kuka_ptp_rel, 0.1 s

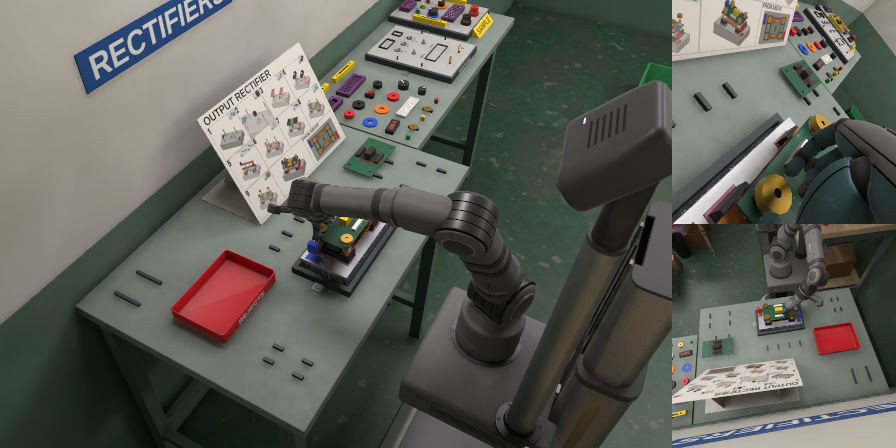R joints 112 -24 116 101 -17 68 95, 461 0 106, 0 0 -100, 13 -99 0, 21, tips 13 16 91, 13 62 92, 5 36 59. Torso joints 419. Base. Camera -10 775 1032, 35 -61 -71, -87 -49 0

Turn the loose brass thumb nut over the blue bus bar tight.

PTP_REL {A1 -3.35, A2 8.22, A3 -1.51, A4 4.51, A5 -8.51, A6 -5.03, A7 -4.36}
GRIP(20.2)
